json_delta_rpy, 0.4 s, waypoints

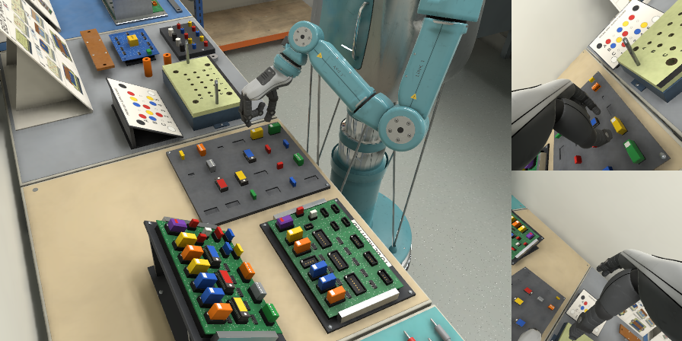R 467 69 393, 0 0 -100, 100 0 0, 96, tips 15 -12 123, 21 106 124, 4 106 125. L 379 63 61, 0 0 -100, -100 0 0, 19, tips 15 -23 124, 15 -71 125, 7 -43 74. Base. Camera 806 944 780, -32 -67 -67, -91 42 1

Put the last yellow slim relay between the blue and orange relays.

{"right": {"position": {"x": 0.0, "y": 0.4, "z": -0.2}}, "left": {"position": {"x": -1.9, "y": -10.2, "z": -24.0}, "rotation": {"roll": -0.1, "pitch": 0.0, "yaw": -0.1}, "grip": 0.21, "thumb": {"thumb_x": 0.1, "thumb_y": 0.3, "thumb_z": 0.0}, "index": {"index_x": 0.0, "index_y": -0.5, "index_z": 0.0}, "middle": {"middle_x": 0.0, "middle_y": 0.0, "middle_z": 0.1}}, "base": {"forward": -0.2, "left": 0.0, "turn_left": 0.0}}
